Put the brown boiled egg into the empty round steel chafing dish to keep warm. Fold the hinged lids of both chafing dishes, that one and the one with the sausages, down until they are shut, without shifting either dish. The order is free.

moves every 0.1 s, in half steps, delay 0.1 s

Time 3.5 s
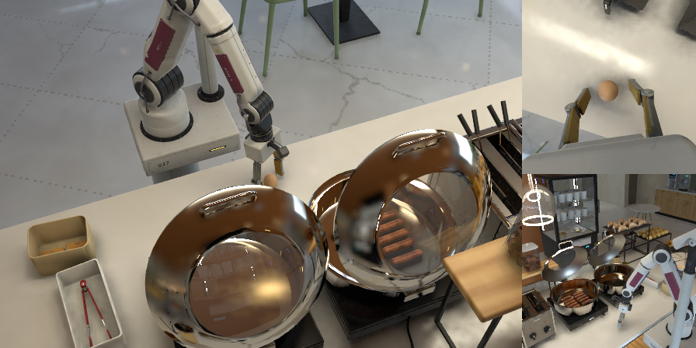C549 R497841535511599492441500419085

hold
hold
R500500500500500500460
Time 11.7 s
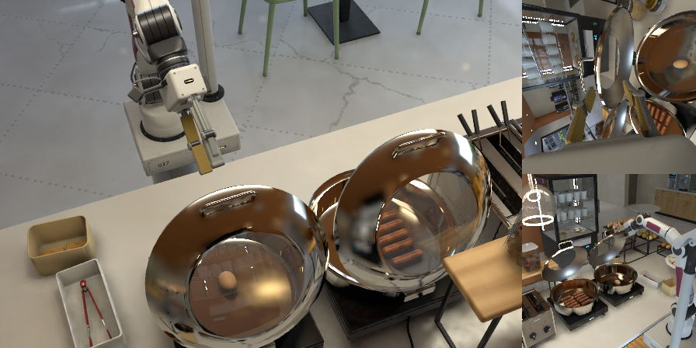C549 R469714442533560427463579548062

R510430472494520483500
R507456477496514489500
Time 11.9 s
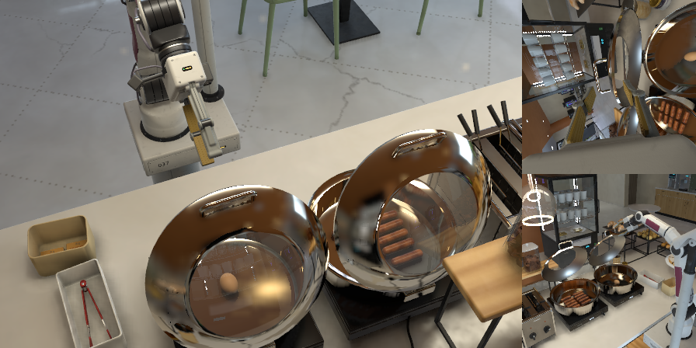C549 R470705440531556423474583550062

R505476484
hold
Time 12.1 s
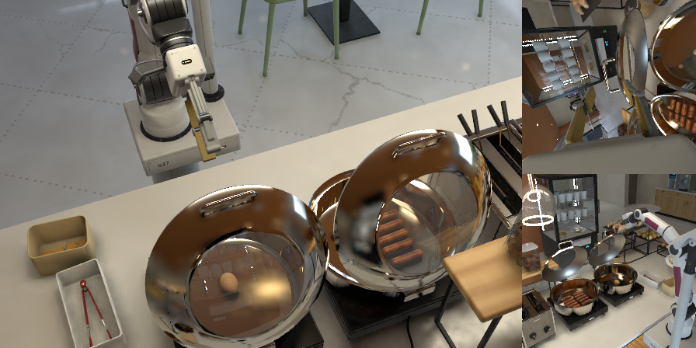C549 R471700438529554421479584550062

hold
hold
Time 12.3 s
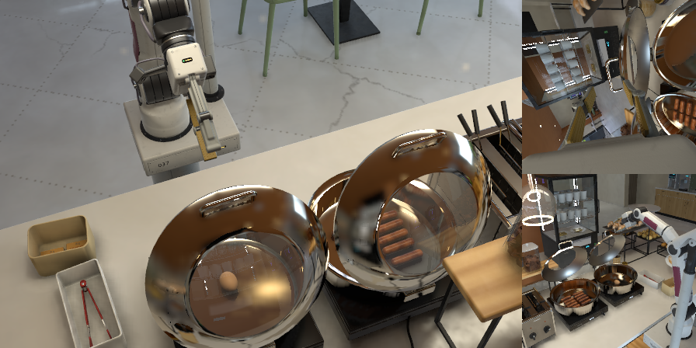C549 R471699437529554421481584550062

R500500500
hold
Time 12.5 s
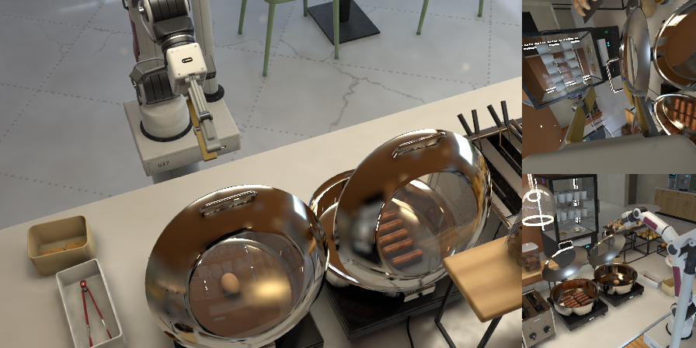C549 R471699436529554421481584550062

hold
hold
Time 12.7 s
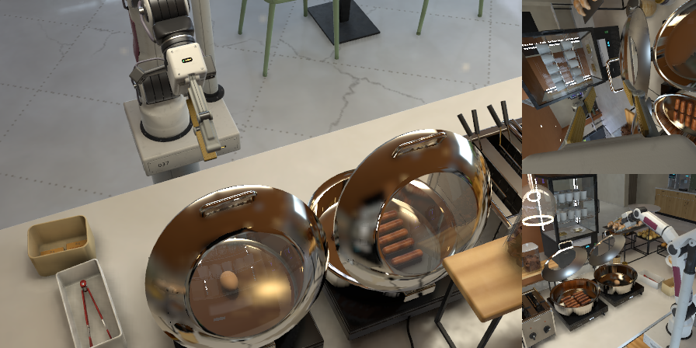C549 R471699436529553421481585550062

hold
hold
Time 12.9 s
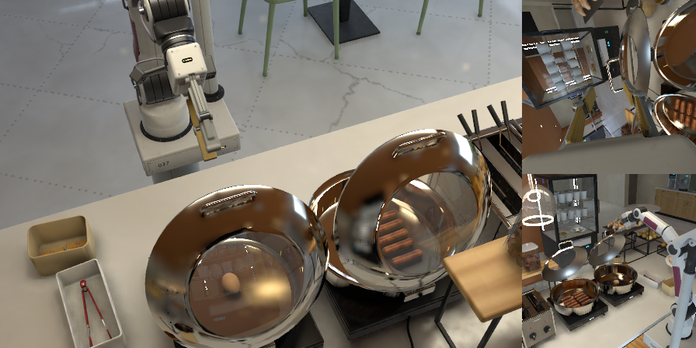C549 R471699437529553420481585550062

hold
hold
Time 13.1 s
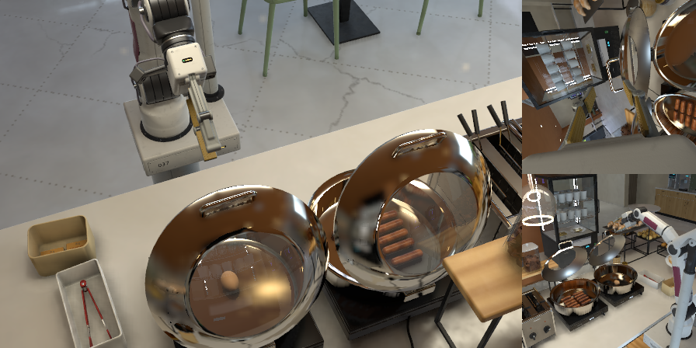C549 R471699437529553420481585550062

R505508488500500500466
R510518474
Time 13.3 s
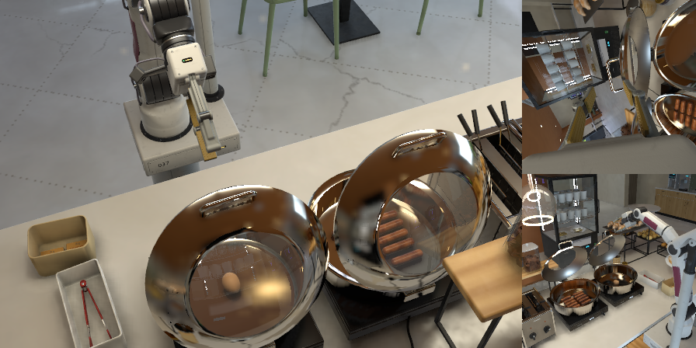C549 R471699437529553420481585550062

R518532457
R521538449
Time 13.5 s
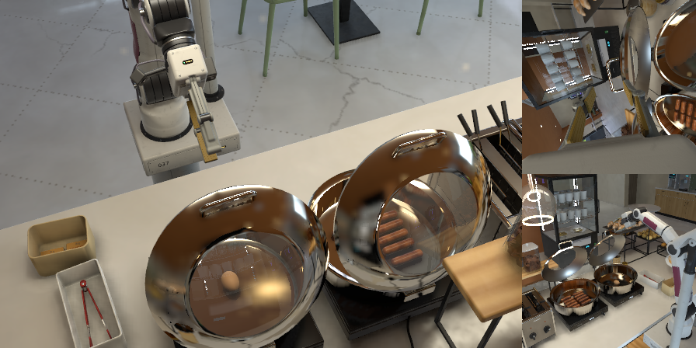C549 R472700435529553421481585550062

R522542445
R521540443
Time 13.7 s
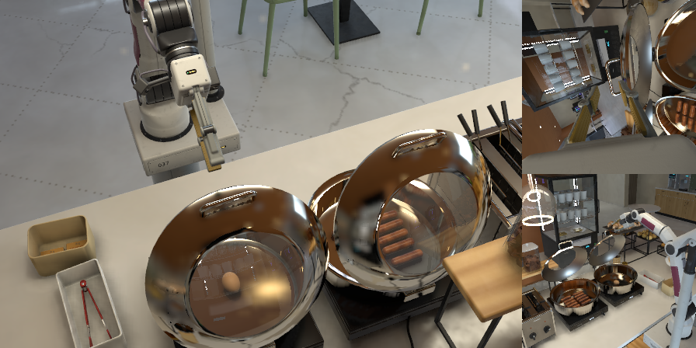C549 R473703431529554421481584550031

R520538445
R519534450
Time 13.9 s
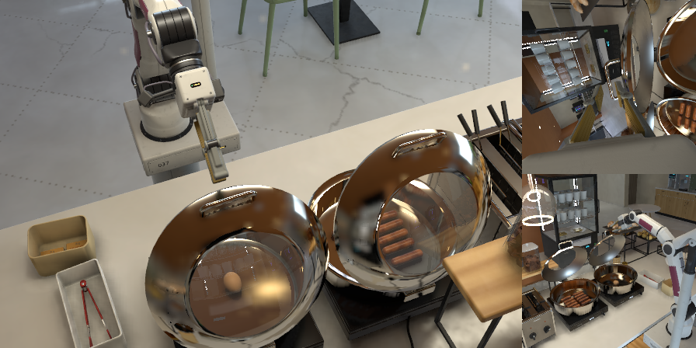C549 R475707426529554421481584550028

R517530455
R515524462
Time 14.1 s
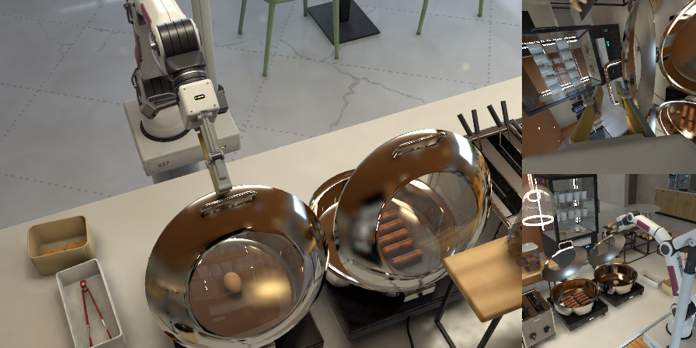C549 R477709422529554421481584550028

R510518472
R507512481
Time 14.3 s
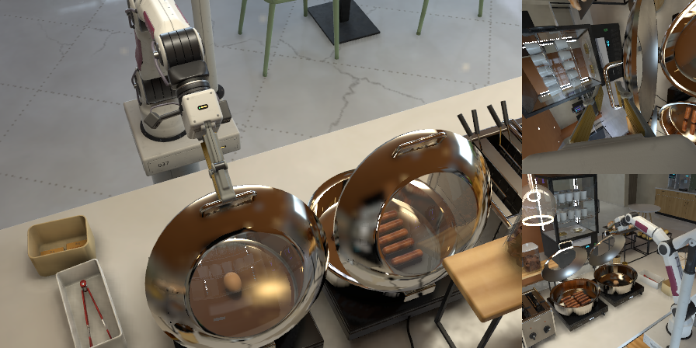C549 R478712418529554421481584550028

hold
hold
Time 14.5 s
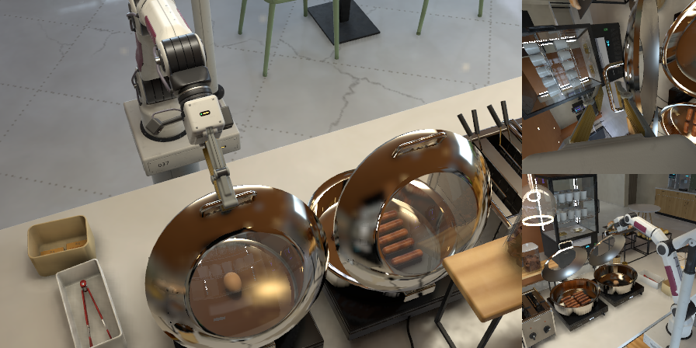C549 R479713417529554421481584550028

hold
hold
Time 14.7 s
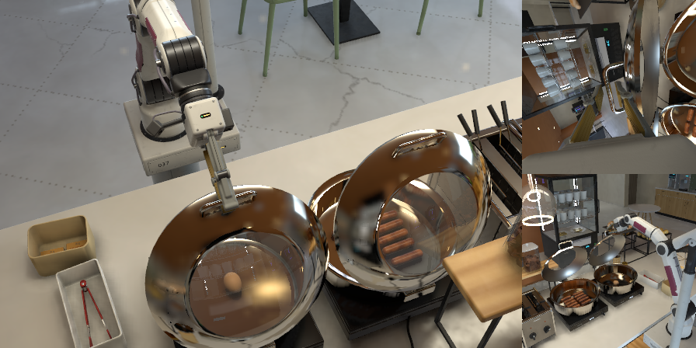C549 R479713416529553421481585550028

R500500500500500500472
hold
hold
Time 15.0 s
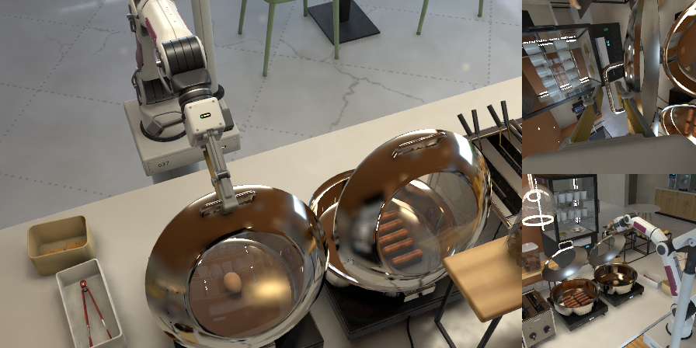C549 R479713416529553421481585550028

hold
hold
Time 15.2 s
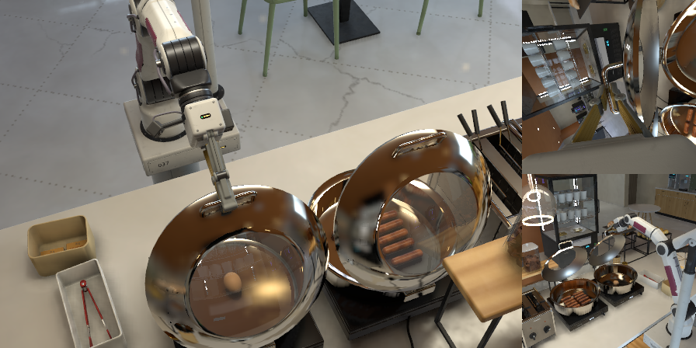C549 R479714416529554421481584550009

R500496500498500501500
R498500507
R493504519501500502500
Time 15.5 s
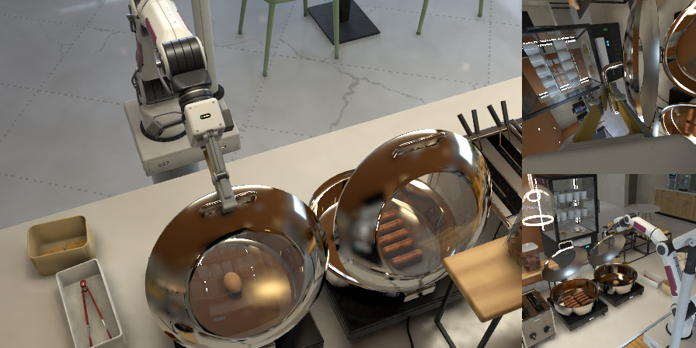C549 R479714416529554421482584550009

R486512540503498503500
R477522564508498504500
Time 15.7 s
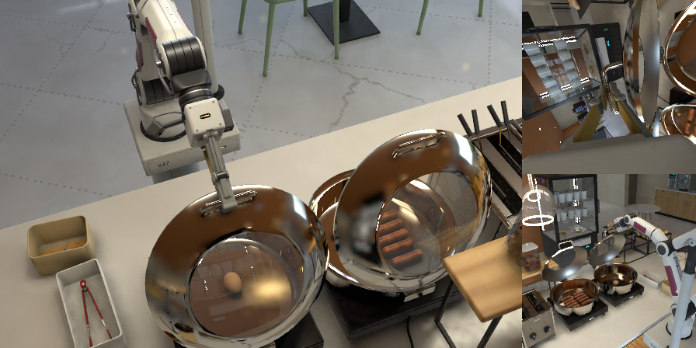C549 R479714417529553420482585550009

R468536584510498505500
R461548601513500506500
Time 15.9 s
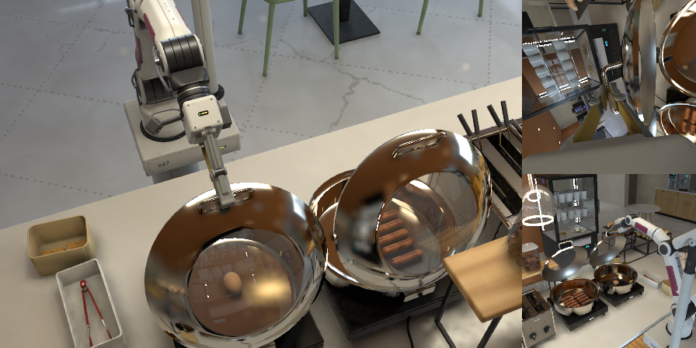C549 R477715421529554421481584551009

R458560610515500508500
R456572613516500510500
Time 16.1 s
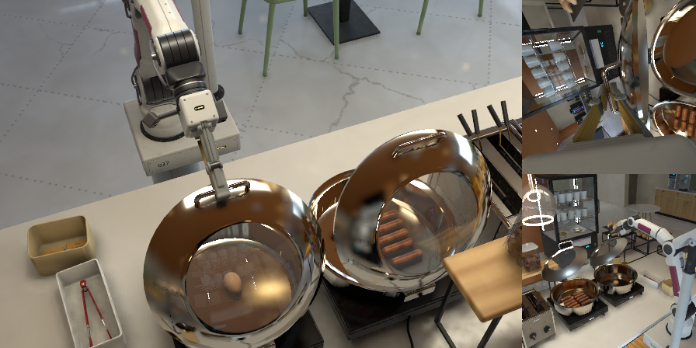C549 R475718428529556422481583553009

R458580610518500509500
R458586606518500509500
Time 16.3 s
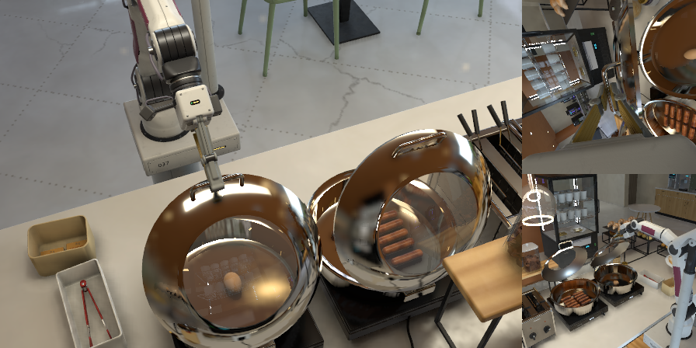C549 R471724437527560425480580556009

R460592599518498509500
R463598594517498507500
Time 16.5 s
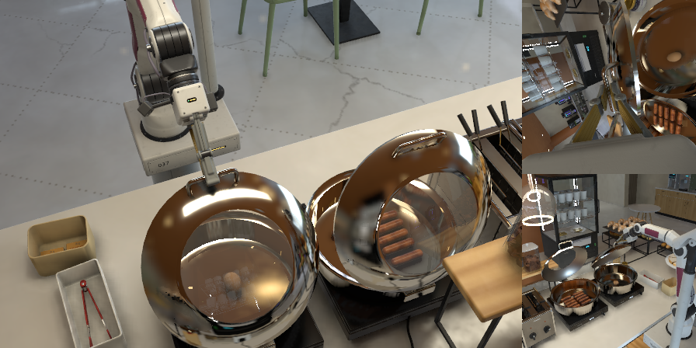C549 R467732448526564428478577560009

R465602587517500507500
R468608582517500507500
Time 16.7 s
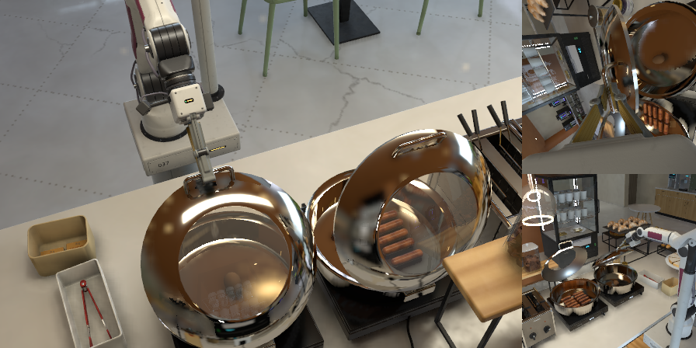C549 R465738453526567430477575562009

R469612575515500508500
R472616570517500507500
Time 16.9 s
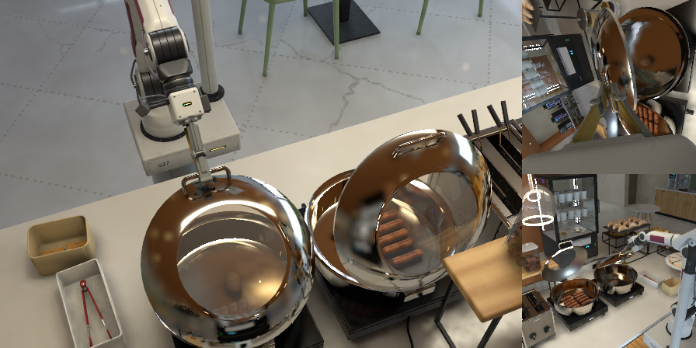C549 R462746460524570433476572565009

R474620563517500507500
R477622558517500507500
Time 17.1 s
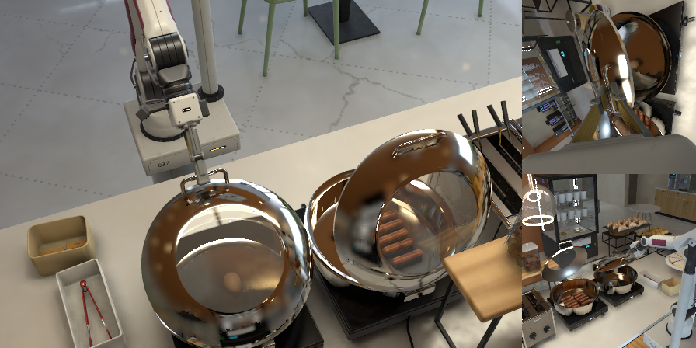C549 R460756466523573435475569568009

R480622548515500508500
R482618542514500506500
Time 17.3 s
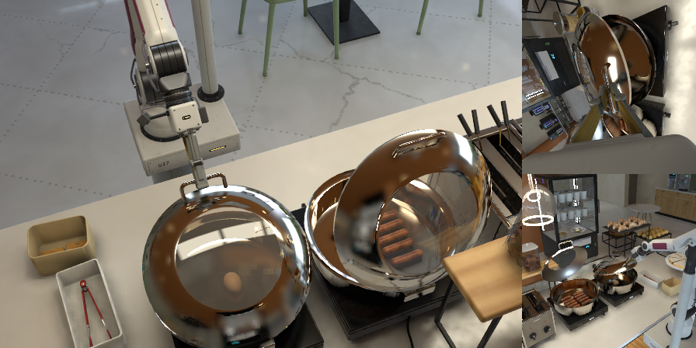C549 R458766471522576439473565571009

R485604532513500506500
R488588523512500505500
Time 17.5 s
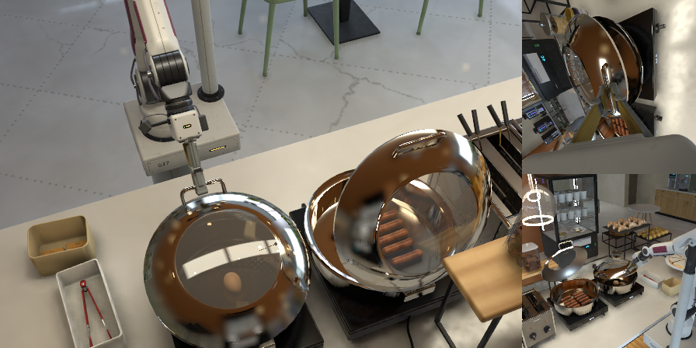C549 R457775475521578441472562573009

R492570515509500503500
R493556511508500504500
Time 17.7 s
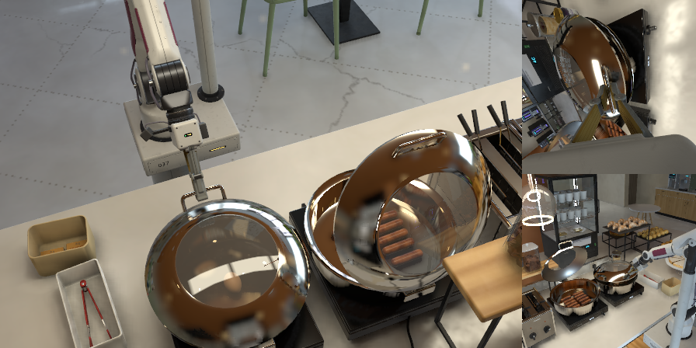C549 R456783477520580444472560575009

R496544508507500502500
R496532506505500503500
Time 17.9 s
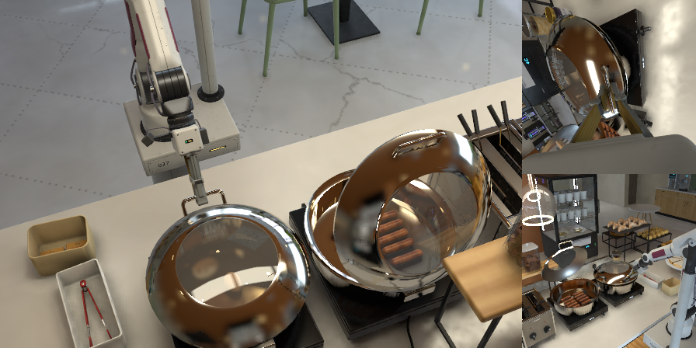C549 R456789478519582446471557577009

R497524503
hold
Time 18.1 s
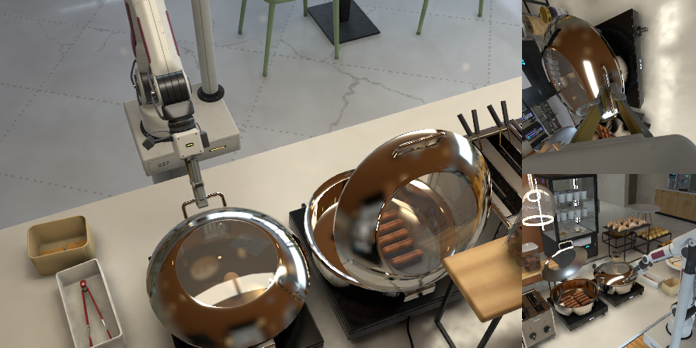C549 R455791479519582447471557577009

hold
hold
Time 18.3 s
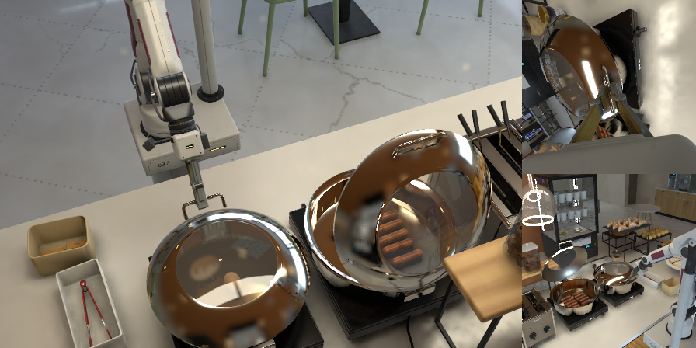C549 R455792479519583447471556577008

R498508501503500501518
hold
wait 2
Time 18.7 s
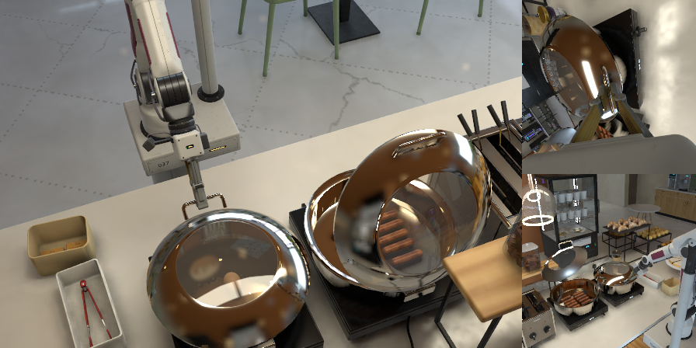C549 R455792479519583447471556577009

hold
hold
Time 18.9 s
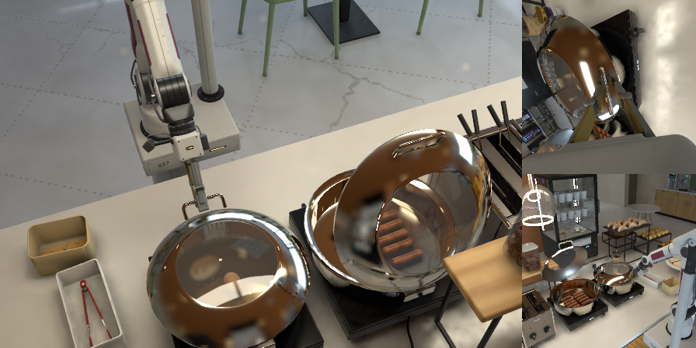C549 R455793479518583448470555578027

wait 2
R500498500
R501496502
R497484509
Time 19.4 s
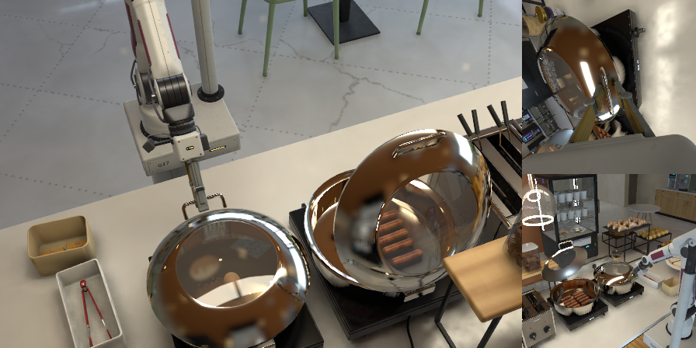C549 R455793479518583448470555578027

R495468518
R497442530499500498500
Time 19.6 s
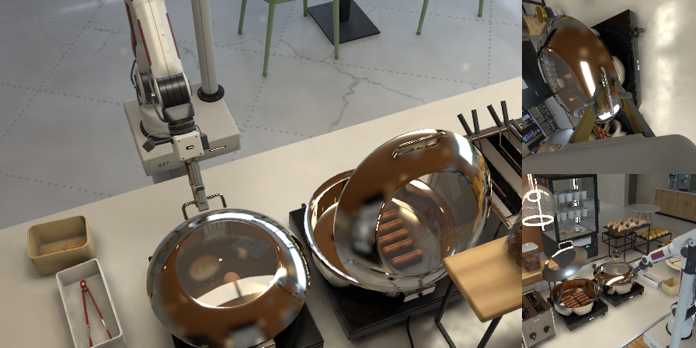C549 R455793479518583448470555578027

R507422535497498497500
R538410528494496496500
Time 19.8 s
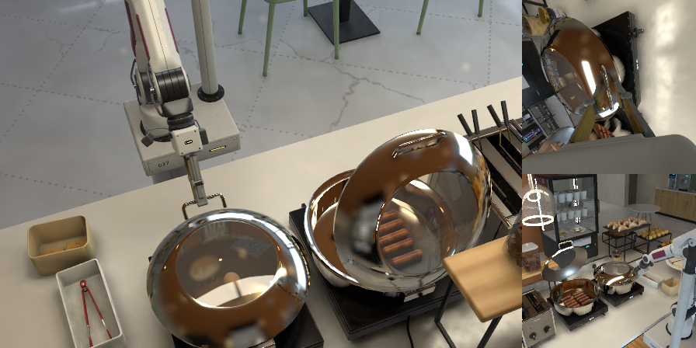C549 R455789481519583448470555578027

R571408511491494492500
R599412493491494490500
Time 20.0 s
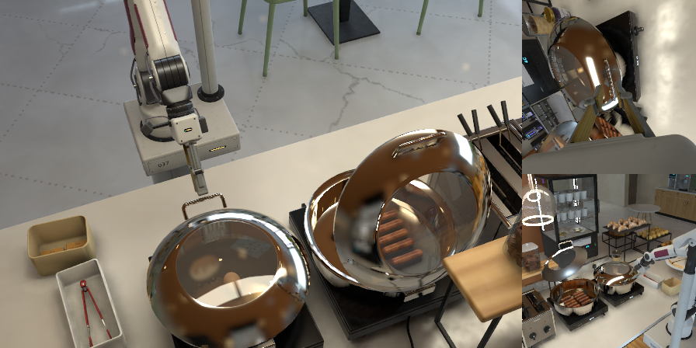C549 R456782484520582447471557577027

R611414485490492489500
R616416482489492487500
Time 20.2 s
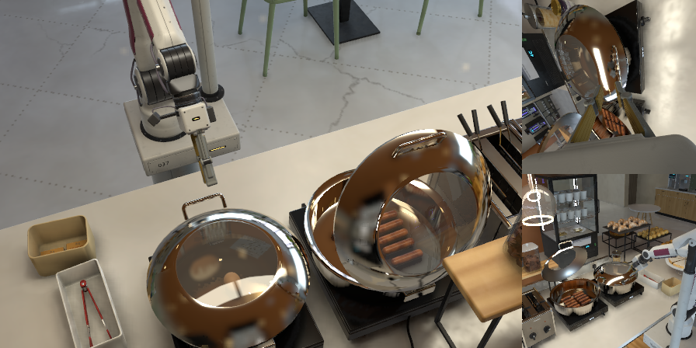C549 R463774484523580445471560575027

R618418481487492487500
R618418481487492487500
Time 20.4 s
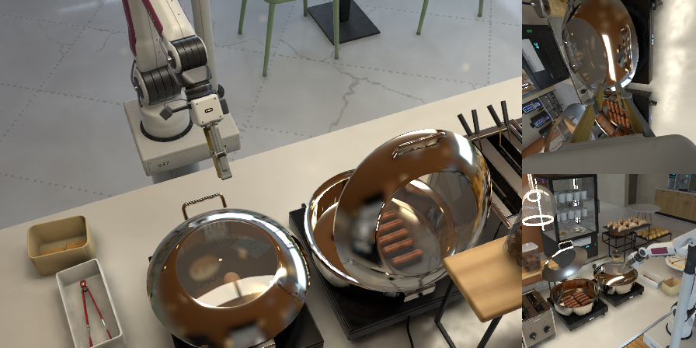C549 R473767483526578443471563572027

R618418481487492487500
R618416481487492487500
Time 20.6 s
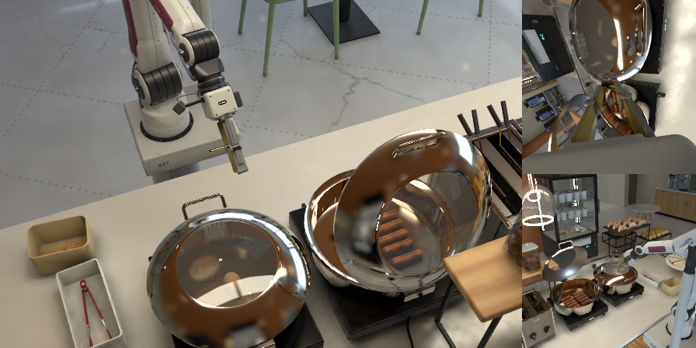C549 R482761481530575441472566570027

R618418481487492485500
R618418481487490485500
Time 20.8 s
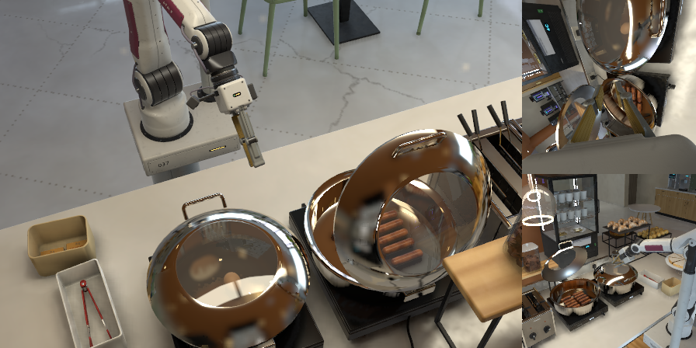C549 R492754479533572439472569567027

R616418482487490485500
R616418482487490487500
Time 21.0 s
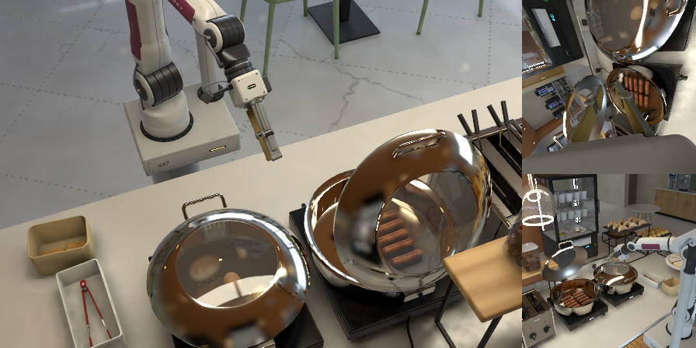C549 R501747478537569437474572564027

R616416482487492487500
R618416481487492487500
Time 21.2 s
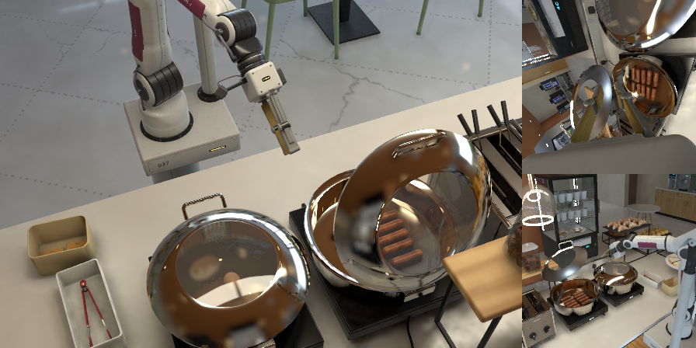C549 R511740476541565436474575561027

R618416481487492485500
R618418481485492486500
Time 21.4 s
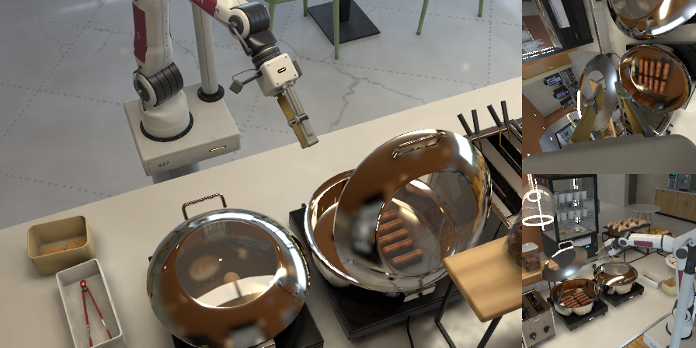C549 R521733475544562435476578558027

R616418482485492486500
R615418480486492488500
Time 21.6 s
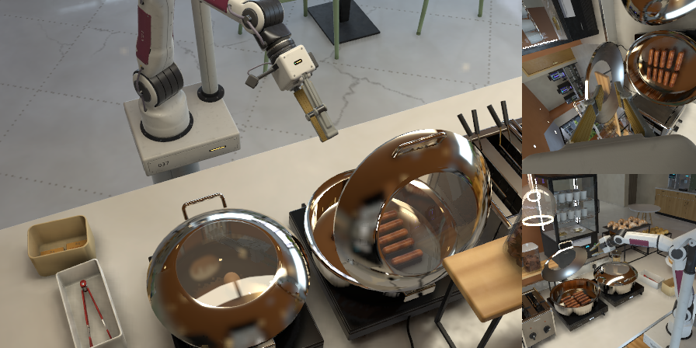C549 R530727473548558434477581555027

R614420476487492487500
R609426467487492487500
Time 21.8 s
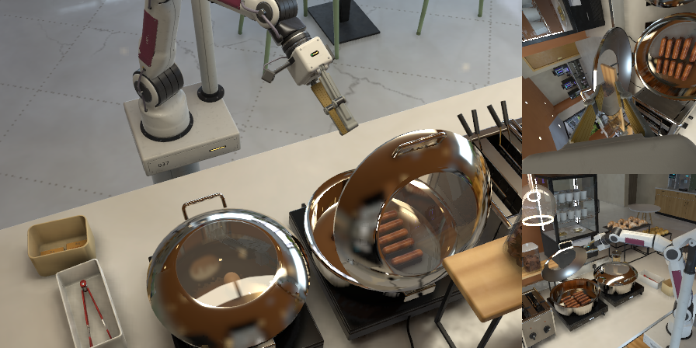C549 R540720472551554433479583551027

R601432461487492487500
R579448460491494490500
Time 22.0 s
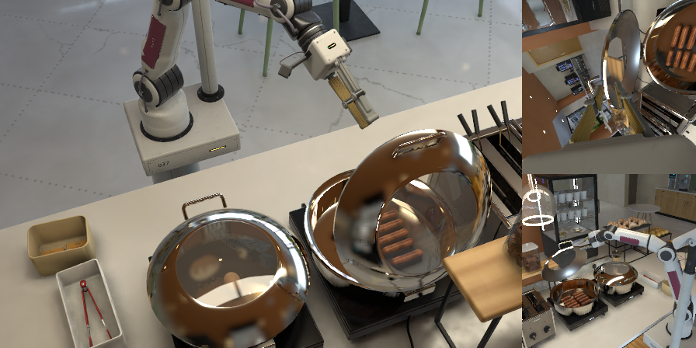C549 R549713470554550432480585548027

R556464465493496492500
R534478474
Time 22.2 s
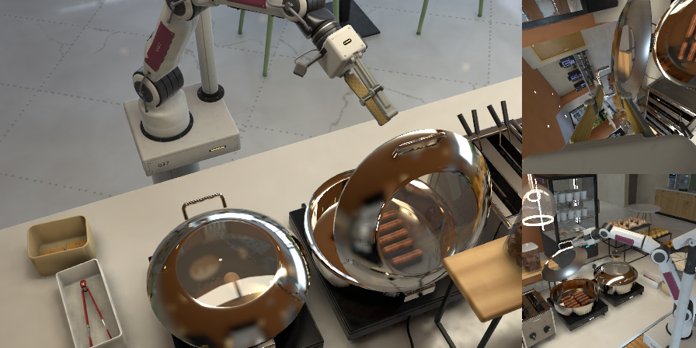C549 R558708465557546432482588545027

R518488484496498495500
R510494491
